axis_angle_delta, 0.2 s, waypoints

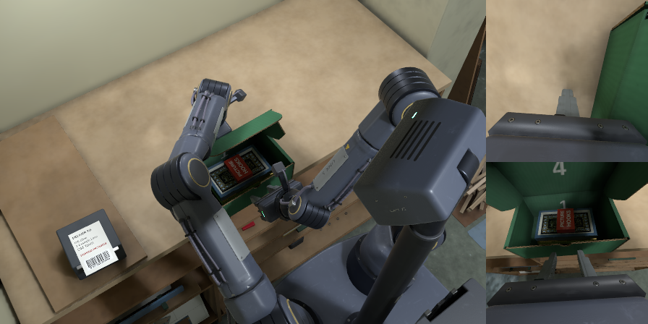R 355 -4 64, 70 -1 -71, 0 -100 0, 40. L 587 -3 31, 15 0 -99, -99 1 -15, 0. Base. Camera -172 426 1239, 45 -32 -83, -58 -81 -1

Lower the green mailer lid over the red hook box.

right position: 1.2 0.0 -0.7; rotation: 0.24 -0.96 -0.10 0.5; gripper: 4.2
left position: 0.2 0.0 0.2; rotation: 0.23 0.97 0.01 0.4; gripper: 0.4
base: 0.0 0.0 0.0
